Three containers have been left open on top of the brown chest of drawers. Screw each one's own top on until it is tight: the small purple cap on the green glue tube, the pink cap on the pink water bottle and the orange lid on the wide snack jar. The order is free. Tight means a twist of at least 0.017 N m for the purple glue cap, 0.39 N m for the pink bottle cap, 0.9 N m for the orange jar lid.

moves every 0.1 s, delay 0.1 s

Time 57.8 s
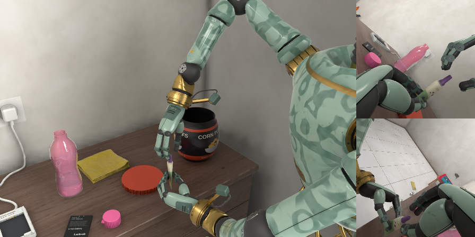C527 R497613421500600500449500414026t512520604i517559606m504559606e539528457 L496631420479483596598495520003t512469605i518453605m503453605e538603346

R502500500500461500500e478506467 L501499499501502500500
R501499499500461500500e478511467 L501499499500502500500
R501499499500461500500e479516467 L501499499500502500500
R502500499500461500500e480520467 L501499500500502500500
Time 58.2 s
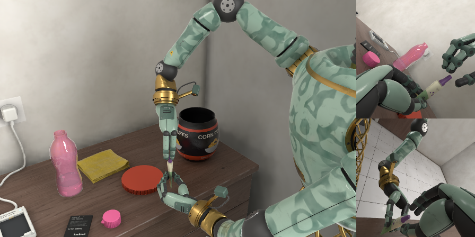C527 R496613421500600500506500400026t512520604i517559606m504559606e531529445 L496631420482482597598495517003t512469605i518453605m503453605e537603345

R502500499500461500500e483523468 L501499500500502500500
R502500499500464500500e486524473 L501499499
R502499499500468500500e489522478 L501499499500501500500
R502499500501473500500 L501499499500502500500
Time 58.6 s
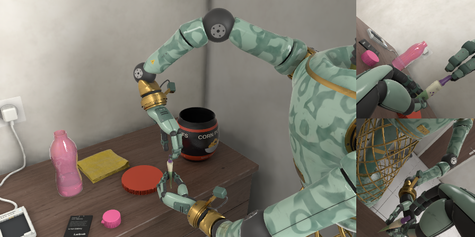C527 R496613421500600500559500419026t512520604i517559606m504559606e524537431 L496631420484482597599495515003t512469605i518453605m503453605e537603345

R502500500501479500500e493517488
R501500499500485500500
R502500499500489500500
R502500500500494500500
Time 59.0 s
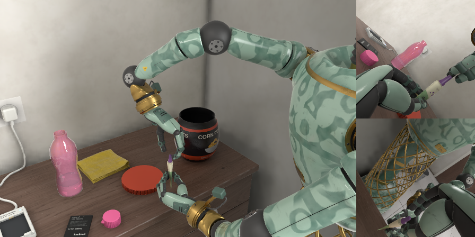C527 R496613421500600500580500441026t512520604i517559606m504559606e522543425 L496631420486483597599495513003t512469605i518453605m503453605e536602345

R502500499500498500500
hold
hold
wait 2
R502504499t500506500i501493499m500494499
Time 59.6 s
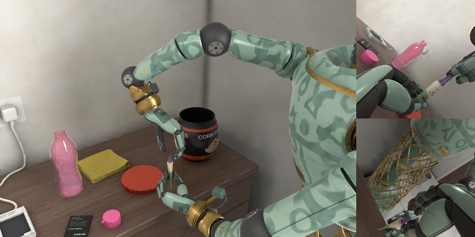C527 R496613421500600500583500444026t512520604i517559606m504559606e522544425 L496631420486483597599495513003t512469605i518453605m503453605e536602345

R501509499
R501511499i500493500m500494500
R501510499t500505500i500495500m500495500
R502506499t500504500i500495500m500495500
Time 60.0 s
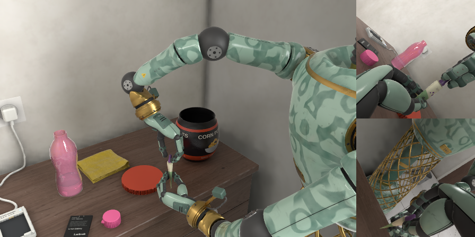C527 R496617421500600500583500444014t513525605i518552606m504553605e521546425 L496631420486483597599495513003t512469605i518453605m503453605e536602345

Rt500504500i500494500m500495500
Rt500505500i500495500m500495500 L501499499500501501500
Rt500505500i500494500m500495500
Rt500505500m500495500 L501499499500500500500
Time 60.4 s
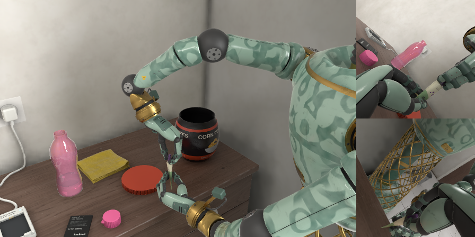C527 R496618421500600500583500444004t513530605i518546606m504547605e521547425 L496631420487483598599496513003t512469605i518453605m503453605e536602345

Rt500503499i499497499m500499499
R502500499500503500500t501507497i499495497m500499498
R502500499500507500500t501512495i499493496m500498497
R502500499500512500500t501509497i500497498m500498499
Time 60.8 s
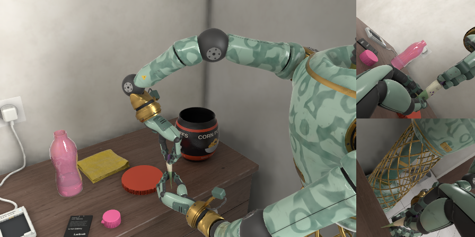C527 R496618421500600500581500441001t512531605i517542605m504546605e521547425 L496631420486483598599495513003t512469605i518453605m503453605e536602345

R502499499500517500500i500499499
R502499499500523500500m500497499
R502500499500527500500t502509497i500499499m500494498
R502500499501528501500
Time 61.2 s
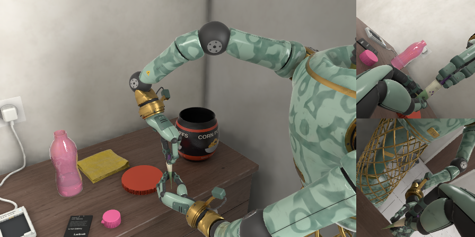C527 R496618421500600500560500420000t512532604i518540605m503547605e522544427 L496631420486483598599495513003t513469605i518453605m503453605e536602345

R502499499501528500500
R501499499500524500500i500498499m501495498
R501500499500519500500
R502500499500514500500
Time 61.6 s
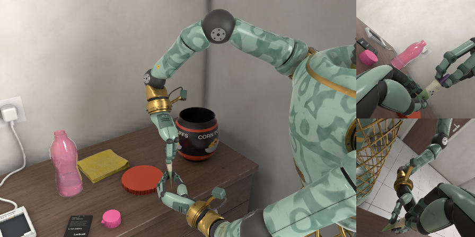C527 R496618421500600500525500403000t511532604i518538604m503546606e524538428 L496631420487483598599495513003t513469605i518453605m503454605e536602345

R502499499500509500500
R501499499500504500500
R501500499t505510497i500502500m500494497
hold
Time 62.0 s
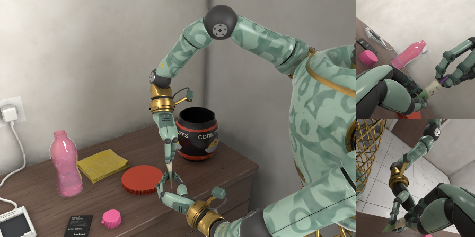C527 R496618421500600500513500401000t510532604i517537603m504547606e525536429 L496631420487483598599495513003t513469605i518453605m503454605e536602345

Ri500501500m500493497
Rt505510497i500503501
hold
hold
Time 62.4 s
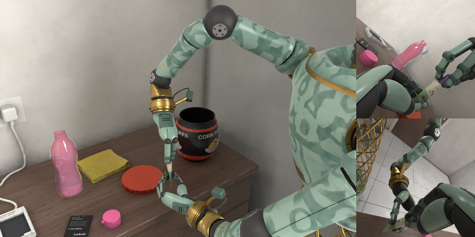C527 R496618421500600500513500401000t511532604i517537604m503546606e525536429 L496631420487483598599495513003t513469605i518453605m503454605e536602345

Ri500503501
hold
hold
hold
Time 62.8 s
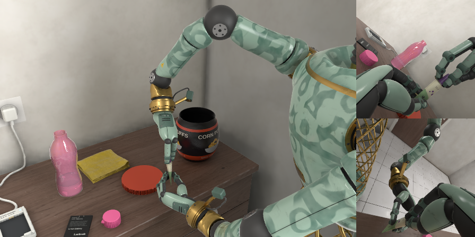C527 R496618421500600500514500401000t510532604i517538604m503546606e525536429 L496631420487483598599495513003t513469605i518453605m503454605e536602345

hold
Rm501495498
hold
hold
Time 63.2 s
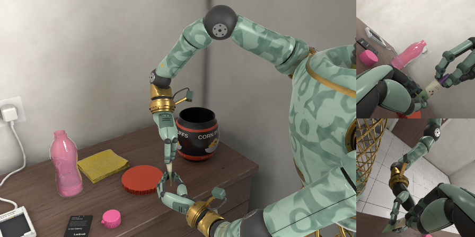C527 R496618421500600500514500401000t510533604i517538604m503547606e525536429 L496631420487483598599495513003t513469605i518453605m503454605e536602345

R501494499t502493501i501515502m501506499
R501489499500499500500t502489501i501518502m501512499
R502490499500493500500m501512498
R502493499500487500500i500511499m500507499
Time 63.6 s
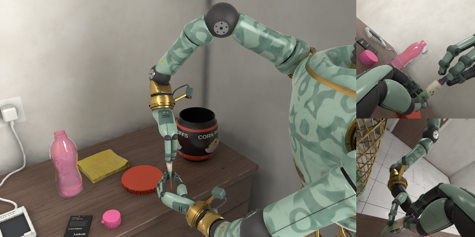C527 R496615421500600500516500401014t512526605i518550606m504555605e526534428 L496631420486483598599495513003t513469605i518453605m503453605e536602345

R501496500500483500500i500504500m499500500
R501498500500479500500
R501498499500477500500
R501498499500478501500m500499500
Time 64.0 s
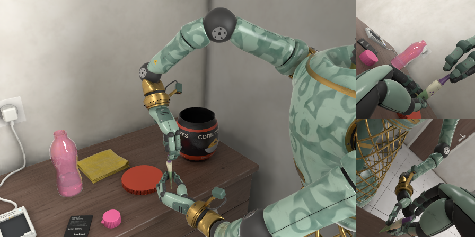C527 R496613421501600500543500410023t512522605i518557606m503558605e525537427 L496631420486483598599495513003t513469605i518453605m503453605e536602345

R502499499500480501500
R502499499500482500500
R502499499501487500500
R502500499501491500500
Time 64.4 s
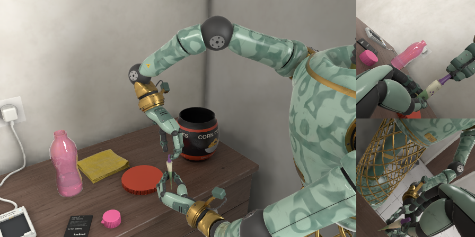C527 R496613421500600500567500426023t512522605i518557606m503557605e523541426 L496631420486483598599495513003t513469605i518453605m503453605e536602345

Lt500492497
hold
hold
hold
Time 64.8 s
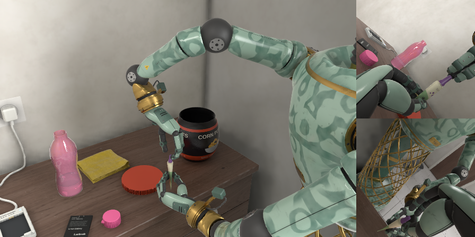C527 R496613421500600501571500430023t512522605i518557606m503557605e523542425 L496631420486483598599495513003t512469605i518454605m503453605e536602345

hold
R502499498
hold
hold
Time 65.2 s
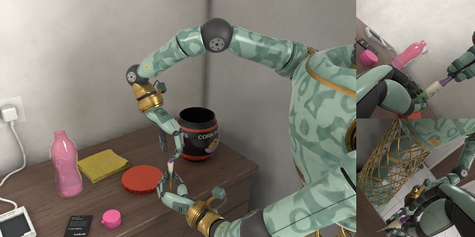C527 R496613421500600501571500430023t512522605i518557606m503557605e523542425 L496631420486483598599495513003t512469605i518454605m503453605e536602345

hold
R502505500
R502509500
R502510499
R502510499
